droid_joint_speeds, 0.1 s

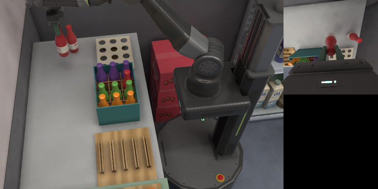R joints 17 52 44 0 84 -18, 675 -260 278, 0 0 -100, 1 -100 0, 27. Torso joints 473. Base. Camera 453 873 1238, -8 -60 -79, -99 14 0

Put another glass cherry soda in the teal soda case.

[-0.14, -0.57, 0.79, 0.00, -0.22, 0.14, 1.00, 0.000, 0.000, 0.000, 0.00]
